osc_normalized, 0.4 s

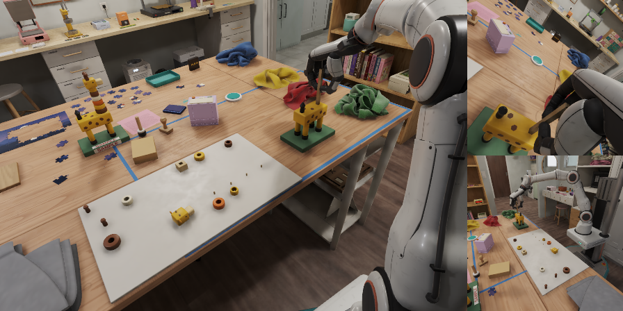R 627 -357 171, 6 0 -100, 100 4 6, 0, tips 24 52 154, 26 78 157, 9 64 89, -14 61 79, -31 60 72. Base. Camera 36 286 586, 69 -36 -63, -50 -86 -7

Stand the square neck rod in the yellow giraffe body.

[0.000, -0.002, -0.090, 0.000, 0.000, 0.000, 0.99, 0.000, 0.000, 0.000, 0.000, 0.000, 0.000, 0.000, 0.000, 0.000, 0.000, 0.000, 0.000, 0.000, 0.000, 0.000, 0.000, 0.000, 0.000]
